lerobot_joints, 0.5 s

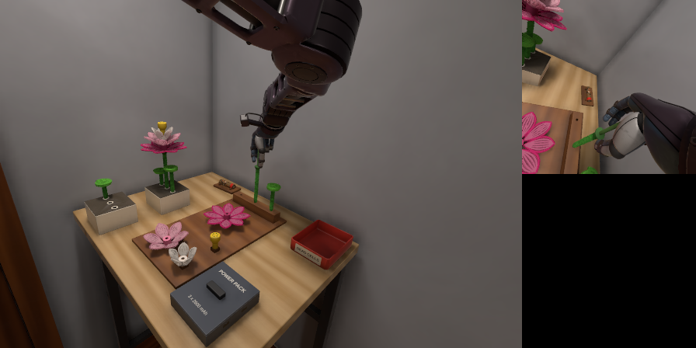R joints 47 60 -68 73 80 -32 -9, 540 -359 165, 0 0 -100, 96 28 0, 30, tips 12 18 105, 20 61 106, 5 61 105, -8 34 55, -18 33 51. Torso joints 824. Base. Camera -127 -368 402, 92 0 -38, 3 -100 7
{"j1.pos": 47.4, "j2.pos": 60.1, "j3.pos": -67.7, "j4.pos": 72.8, "j5.pos": 80.2, "j6.pos": -32.5, "j7.pos": -8.9, "grip.pos": 37, "thumb_x.pos": 12.5, "thumb_y.pos": 18.4, "thumb_z.pos": 104.6, "index_x.pos": 19.8, "index_y.pos": 61.1, "index_z.pos": 105.7, "middle_x.pos": 5.2, "middle_y.pos": 60.5, "middle_z.pos": 104.9, "ring_x.pos": -8.3, "ring_y.pos": 33.6, "ring_z.pos": 55.3, "little_x.pos": -18.1, "little_y.pos": 32.9, "little_z.pos": 50.5, "t1.pos": 823.9, "forward.pos": 0.0, "left.pos": 0.0, "turn_left.pos": 0.0}

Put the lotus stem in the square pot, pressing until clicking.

{"j1.pos": 46.5, "j2.pos": 57.4, "j3.pos": -70.1, "j4.pos": 67.8, "j5.pos": 83.3, "j6.pos": -28.6, "j7.pos": -12.9, "grip.pos": 15, "thumb_x.pos": 12.6, "thumb_y.pos": 26.8, "thumb_z.pos": 104.6, "index_x.pos": 19.8, "index_y.pos": 49.1, "index_z.pos": 105.8, "middle_x.pos": 5.2, "middle_y.pos": 51.2, "middle_z.pos": 105.8, "ring_x.pos": -8.3, "ring_y.pos": 33.6, "ring_z.pos": 55.1, "little_x.pos": -17.9, "little_y.pos": 32.9, "little_z.pos": 50.6, "t1.pos": 824.7, "forward.pos": -0.1, "left.pos": -0.1, "turn_left.pos": 0.0}
